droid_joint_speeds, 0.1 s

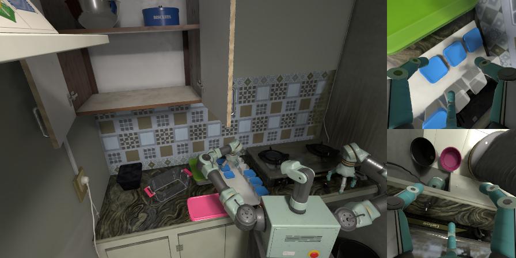R joints 138 77 -108 120 -120 141 81, 325 -401 1014, 0 0 -100, 0 100 0, 118, tips 0 -67 147, 58 34 146, -58 34 146. L joints 111 35 -104 91 -127 94 43, 635 222 964, 44 12 -89, 86 22 45, 99, tips 0 58 146, 50 -29 146, -50 -29 147. Torso joints 245. Base. Camera -636 398 1864, 90 6 -43, 4 -100 -4

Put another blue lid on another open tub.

[0.00, -0.01, 0.00, 0.00, 0.00, 0.00, 0.00, 0.17, 0.000, 0.000, 0.000, 0.000, 0.000, 0.000, 0.000, 0.000, 0.000, -0.15, 0.03, -0.02, 0.08, -0.10, -0.12, 0.15, 0.31, 0.000, 0.000, 0.000, 0.000, 0.000, 0.000, 0.000, 0.000, 0.000, 0.000, 0.000, 0.000, 0.00]
